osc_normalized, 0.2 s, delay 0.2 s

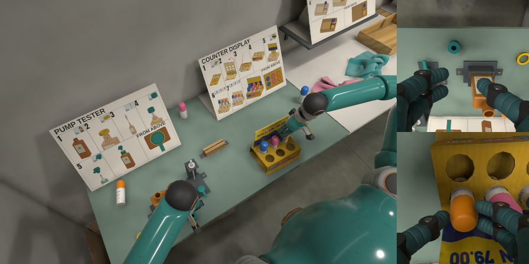R 436 -213 96, 22 2 -97, 2 100 3, 29, tips 0 -24 145, 12 22 146, -12 23 146. L 350 293 188, 20 0 -98, 4 100 0, 32, tips 0 25 146, 12 -24 146, -12 -25 147. Base. Camera 99 324 945, 52 -23 -82, -50 -86 -7

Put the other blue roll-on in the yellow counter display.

[-0.058, -0.171, 0.109, 0.000, 0.000, 0.000, 0.52, 0.000, 0.000, 0.000, 0.000, 0.012, 0.000, 0.000, 0.000, 0.000, 0.000, 0.000, 0.000, 0.000, 0.000, 0.000, 0.48, 0.000, 0.000, 0.000, 0.000, 0.000, 0.000, 0.000, 0.000, 0.000, 0.000, 0.000, 0.000]
